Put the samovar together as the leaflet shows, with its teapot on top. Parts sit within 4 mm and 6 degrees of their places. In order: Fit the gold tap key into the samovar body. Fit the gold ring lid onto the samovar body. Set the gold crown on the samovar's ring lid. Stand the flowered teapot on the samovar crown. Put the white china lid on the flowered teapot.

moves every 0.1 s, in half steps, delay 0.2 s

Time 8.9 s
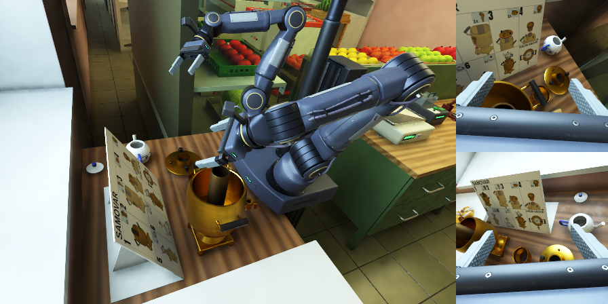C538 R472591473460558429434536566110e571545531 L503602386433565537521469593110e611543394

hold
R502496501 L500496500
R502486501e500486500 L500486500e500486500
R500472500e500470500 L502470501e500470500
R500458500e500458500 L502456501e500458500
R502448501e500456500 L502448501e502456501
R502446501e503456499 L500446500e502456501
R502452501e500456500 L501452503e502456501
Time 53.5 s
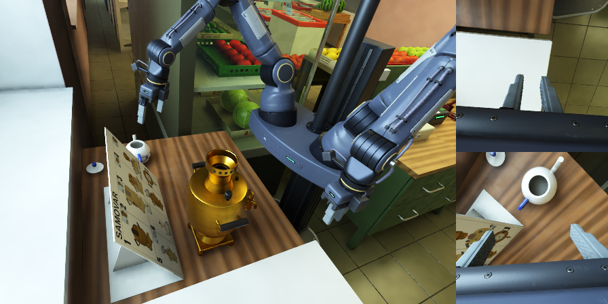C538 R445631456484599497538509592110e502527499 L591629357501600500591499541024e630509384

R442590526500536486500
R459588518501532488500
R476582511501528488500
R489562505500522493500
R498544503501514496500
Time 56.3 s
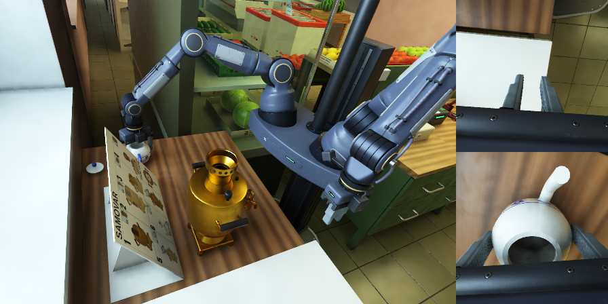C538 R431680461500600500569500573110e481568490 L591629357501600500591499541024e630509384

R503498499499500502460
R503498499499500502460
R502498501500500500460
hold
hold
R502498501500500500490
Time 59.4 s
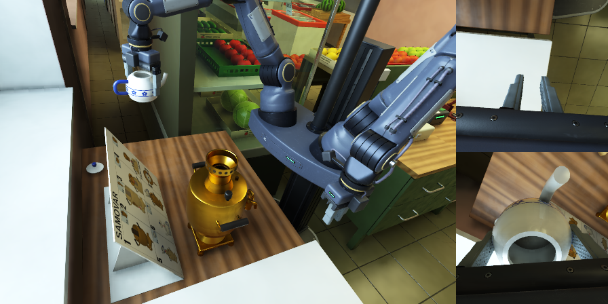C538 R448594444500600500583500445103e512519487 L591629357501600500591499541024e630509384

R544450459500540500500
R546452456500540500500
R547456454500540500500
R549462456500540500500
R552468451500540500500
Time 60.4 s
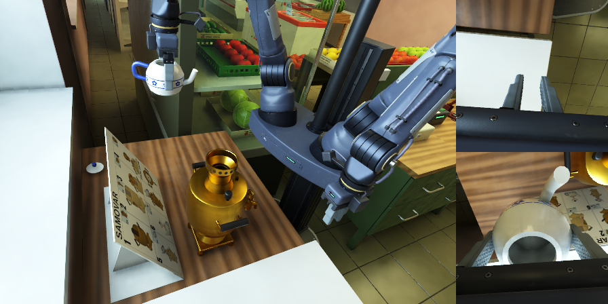C538 R473576419500600499526500403103e526513478 L591629357501600500591499541024e630509384

R554498447498540499500
R554502447498540499500
R556508448500540500500
R553512449500538500500
R555516450499540502500
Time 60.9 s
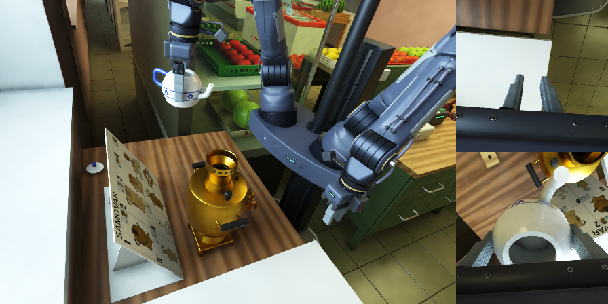C538 R487577405500600499491499400103e531513470 L591629357501600500591499541024e630509384

R552520451497540501500
R552526451498540499500
R548530453500540500500
R548534453500540500500
R547534459500538500500
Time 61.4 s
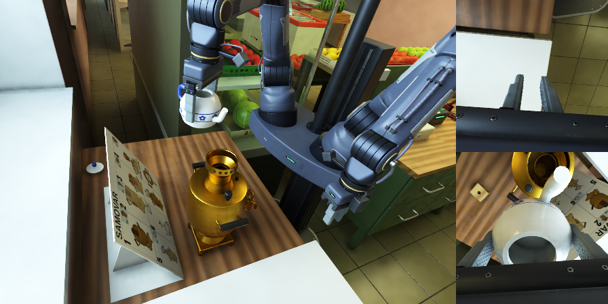C538 R500583391499600499456499410103e537515461 L591629357501600500591499541024e630509384

R540534464498536499500
R529528474498528499500
R521520483500520500500
R513512492500512500500
hold
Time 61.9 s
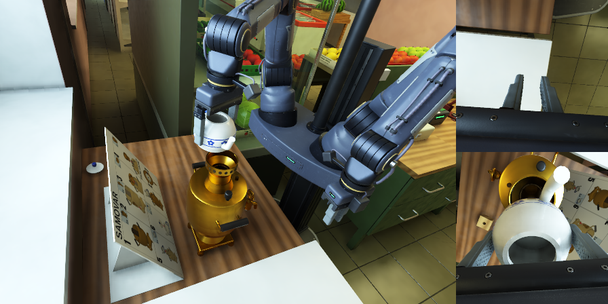C538 R509592382500600500433499426103e542518453 L591629357501600500591499541024e630509384

R501498503
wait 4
R499498504
hold
hold
hold
R511500495
R519504486
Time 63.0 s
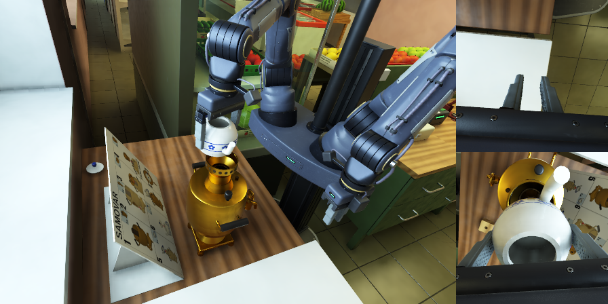C538 R510593382500600499431499427103e542518452 L591629357501600500591499541024e630509384

R523508479502500501500
R521508480
R516510487
R509512494
R503514499
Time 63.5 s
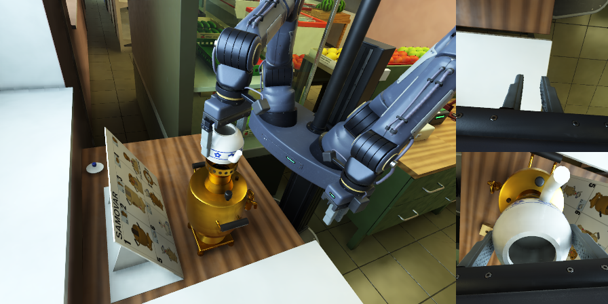C538 R514595377499600500431500427103e544521448 L591629357501600500591499541024e630509384

R501514503
R501510506
hold
hold
hold
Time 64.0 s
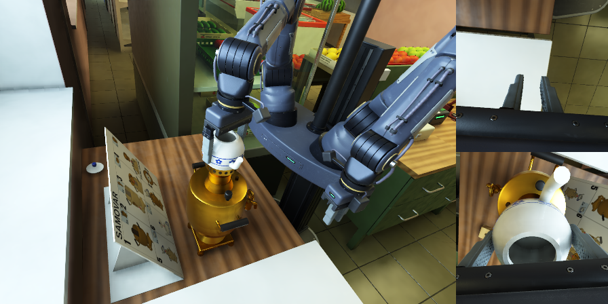C538 R515598377499600500431500427103e544521447 L591629357501600500591499541024e630509384

R501498503500500500510
hold
hold
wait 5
R501478503
R501454503
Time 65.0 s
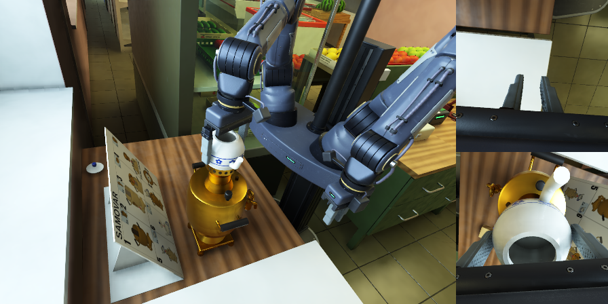C538 R515598377499600500431500427110e544521447 L591629357501600500591499541024e630509384

R501432503
R499424504
R496434509
R489454519
R473472540497504501500
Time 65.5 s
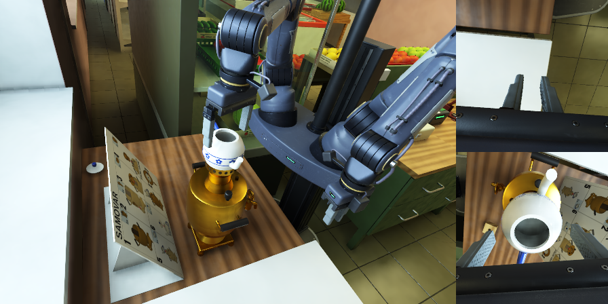C538 R514583377499600500431500427110e545519450 L591629357501600500591499541024e630509384

R456486562494510501500
R441498578490518501500
R433506583488524499500
R427510584487528501500
R427512581487528501500
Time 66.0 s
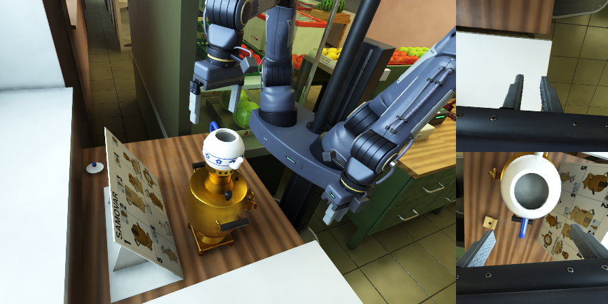C538 R502580392499600494423495436110e541512464 L591629357501600500591499541024e630509384

R422512580486530500500
R419514576486530500500
R416514572484530502500
R415516571486530503500
R412518567487530501500
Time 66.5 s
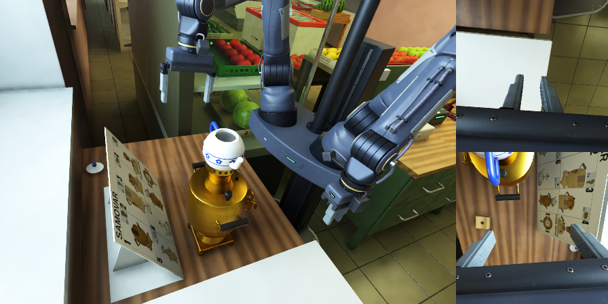C538 R482584412495598482409488460110e536508478 L591629357501600500591499541024e630509384

R407524563486530500500
R407526556484530502500
R407528553486530503500
R407534549486530503500
R405540545484528502500
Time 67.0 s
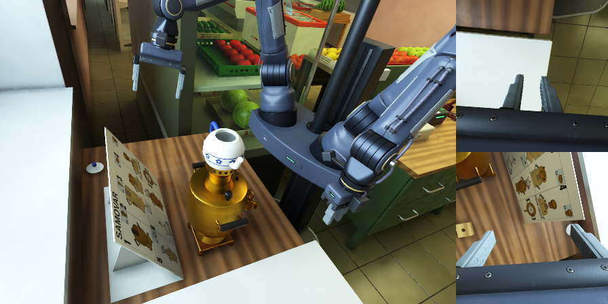C538 R458591427488595472402484487110e528511483 L591629357501600500591499541024e630509384

R404546539484530502500
R405550535486530500500
R412556528486530500500
R414564524486530503500
R418570518486530503500
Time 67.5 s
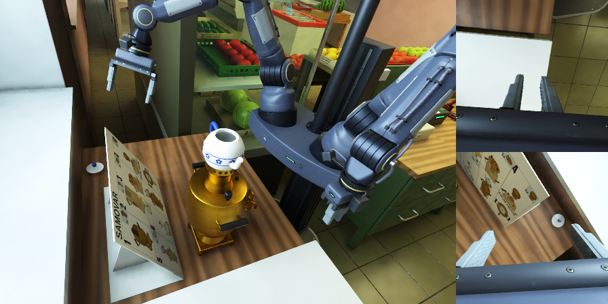C538 R433603437480591464403484516110e513520481 L591629357501600500591499541024e630509384

R423576514486530503500
R430584511484530502500
R437588508484530502500
R446594505484530502500
R453598502486530503500
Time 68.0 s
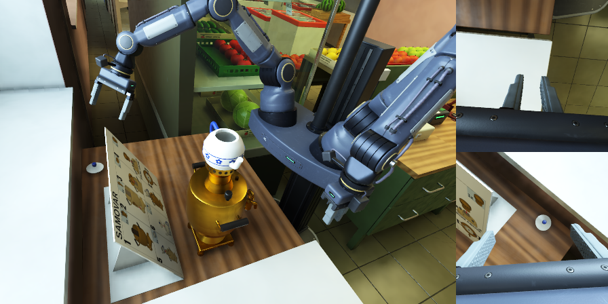C538 R413624441468586460411487543110e498535479 L591629357501600500591499541024e630509384

R460602502486530503500
R465604498484530502500
R472606498484530502500
R478606500484528502500
R486596500487526501500
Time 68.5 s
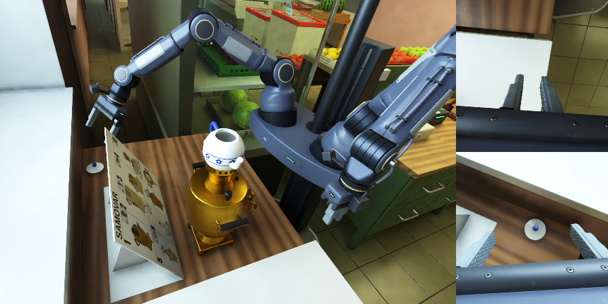C538 R402651441457581460426494567110e487554479 L591629357501600500591499541024e631509384

R490584501489524502500
R497562498492518502500
R500542500494512501500
R501520498
hold
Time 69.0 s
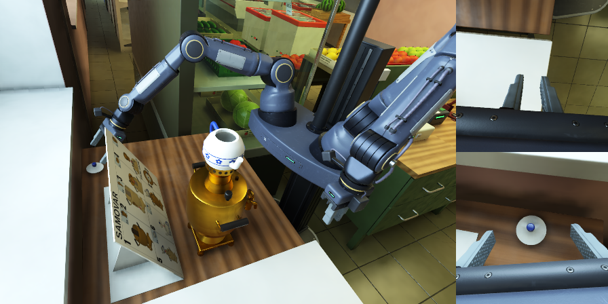C538 R399671442449577462440500580110e481570482 L591629357501600500591499541024e631509384

hold
hold
hold
R503498499
R504498498
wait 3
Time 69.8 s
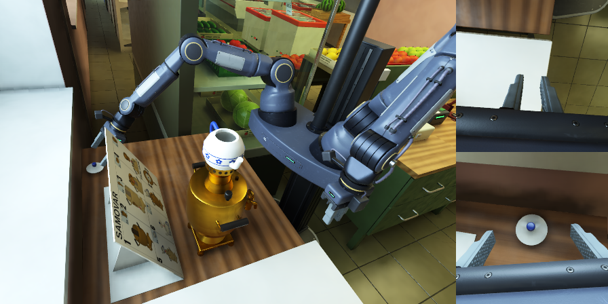C538 R399672441448577462440500580110e481571482 L591629357501600500591499541024e630509384

R496510495500500500460
R491522492500500500460
R487530487498500499460
R482528488499502502460
R484526487499500502460
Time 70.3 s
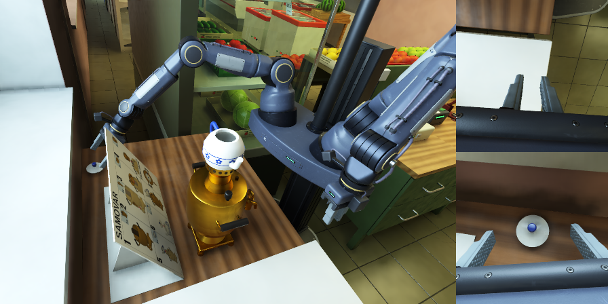C538 R398675440449577462440500580096e481576480 L591629357501600500591499541024e630509384

R488520489500500500465
R494510494
hold
hold
hold
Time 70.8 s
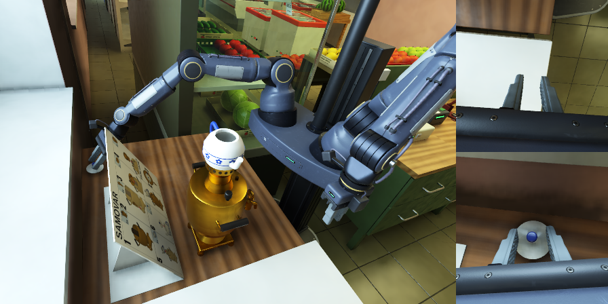C538 R394681437449577462440500580040e481584476 L591629357501600500591499541024e631509384

hold
R502498501500500500460
hold
hold
hold
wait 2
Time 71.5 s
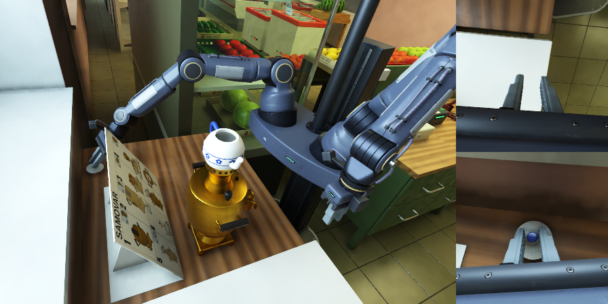C538 R394680437449577462440500580015e481584476 L591629357501600500591499541024e631509384

R502486501
R502464501
R502434501
R504412501500496500500
R507394500500492500500
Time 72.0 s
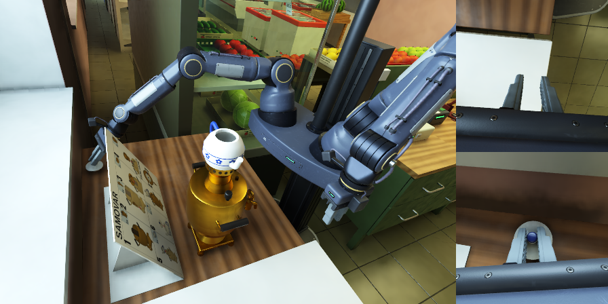C538 R394674437449577462440500580015e482578476 L591629357501600500591499541024e631509384

R511390498500488500500
R512382496500486500500
R514386497500484500500
R518384495500482500500
R524388497500482500500
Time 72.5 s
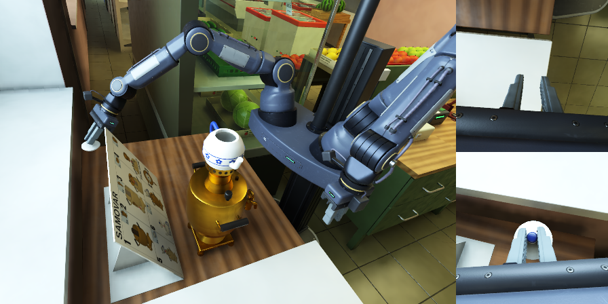C538 R396645436452576456432500574015e487555478 L591629357501600500591499541024e630509384

R529384493500482500500
R533388493500482500500
R537388491500482500500
R541392489500482500500
R549394487500482500500
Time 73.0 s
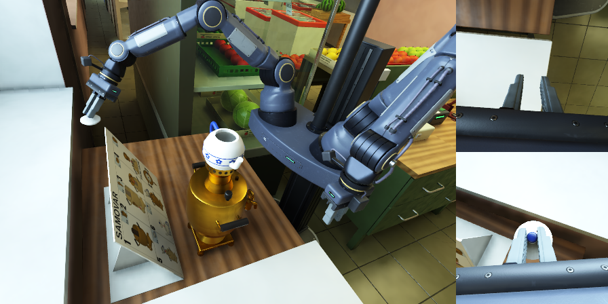C538 R404617435460576450421500562015e496537481 L591629357501600500591499541024e630509384

R555396486500482500500
R562402483498482499500
R568408481499482497500
R577412479501482498500
R584420474500482500500
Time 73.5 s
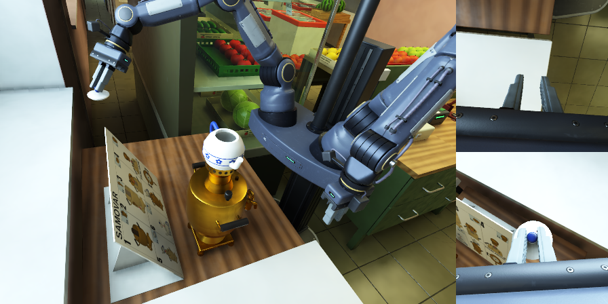C538 R418591430469576444413500549015e509523485 L591629357501600500591499541024e630509384

R591432472500482500500
R596438468500480500500
R598448464500482500500
R603456461500482500500
R607466458500482500500
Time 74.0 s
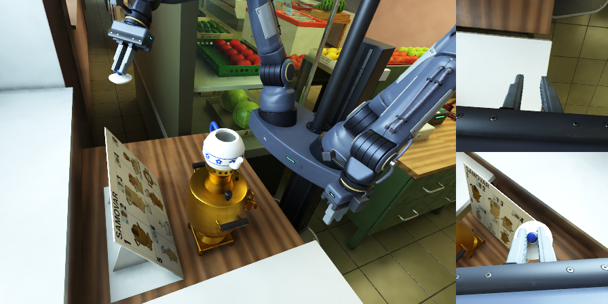C538 R441574423478577440406500534015e523512491 L591629357501600500591499541024e630509384

R606476456500482500500
R606484453499482497500
R605490450501482498500
R605496447500482500500
R603502446500482500500
